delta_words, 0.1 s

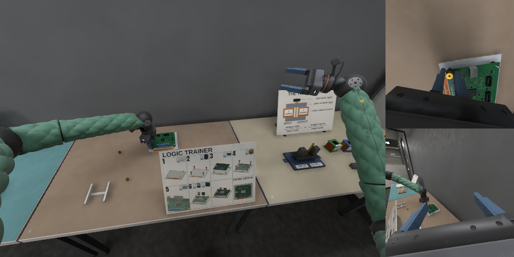R 397 290 630, -87 7 49, 47 -23 85, 110. L -257 726 640, 0 100 0, 25 0 97, 22. Base. Camera 767, 0 67 74, 100 0 0

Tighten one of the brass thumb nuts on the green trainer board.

R right 0 tipaway 0 L right 1 ccw 25
